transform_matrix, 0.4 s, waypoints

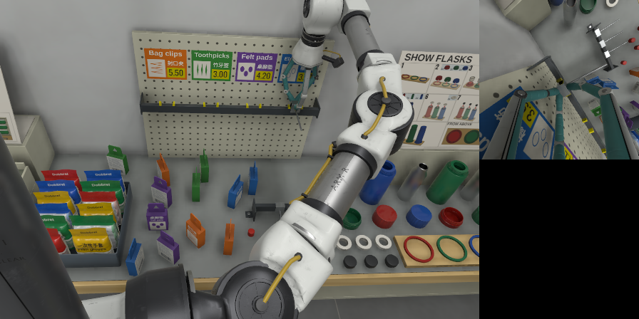R 658 -517 289, 10 -2 -100, -34 94 -5, 10, tips 0 -5 198, 21 12 199, -4 3 199. Base. Camera -147 -108 925, 66 -21 -72, -22 -97 9
matrix: -0.937 -0.336 0.095 0.658 -0.339 0.941 -0.016 -0.517 -0.085 -0.047 -0.995 0.289; gripper: 0.010; thumb: 0.000 -0.005 0.198; index: 0.021 0.012 0.199; middle: -0.004 0.003 0.199
base: 0.000 0.000 0.000

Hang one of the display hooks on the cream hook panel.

matrix: -0.935 -0.339 0.102 0.658 -0.342 0.939 -0.017 -0.517 -0.090 -0.050 -0.995 0.271; gripper: 0.000; thumb: 0.000 0.005 0.195; index: 0.006 0.004 0.195; middle: 0.010 -0.006 0.193
